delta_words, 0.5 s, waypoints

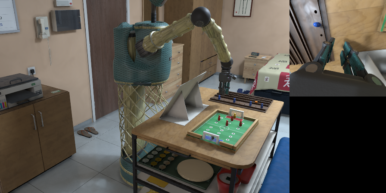R 593 638 1841, 0 100 -1, -85 0 -53, 28. Base. Camera 749, 0 34 94, 100 1 0

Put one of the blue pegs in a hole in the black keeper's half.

R left 3 down 17 away 80 ccw 7 B500500500
